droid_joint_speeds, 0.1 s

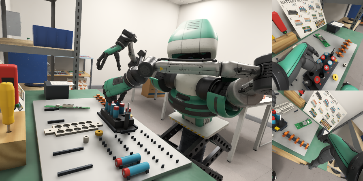R joints 130 89 -69 129 -86 95 -140, 421 -308 185, 0 0 -100, 100 0 0, 96, tips 15 -12 123, 21 106 124, 4 106 125, -13 107 122, -28 104 102. L joints 143 44 -117 106 129 -37 27, 532 2 109, -28 -48 -83, -87 50 1, 15, tips 15 -26 124, 15 -67 126, 7 -45 64, -10 -43 56, -22 -42 51. Torso joints 120. Base. Camera 821 587 313, -54 -81 -24, -84 52 13

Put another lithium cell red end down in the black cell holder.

[0.00, -0.02, 0.00, 0.00, 0.00, 0.01, 0.01, 0.00, 0.000, 0.000, 0.000, 0.000, 0.000, 0.000, 0.000, 0.000, 0.000, 0.000, 0.000, 0.000, 0.000, 0.000, 0.000, 0.01, 0.28, 0.22, -0.05, -0.22, -0.43, -0.83, 0.86, 0.000, 0.000, 0.000, 0.008, 0.004, -0.009, 0.000, 0.003, -0.011, 0.000, 0.002, -0.017, -0.011, 0.002, -0.008, 0.000, 0.000, 0.000, 0.00]
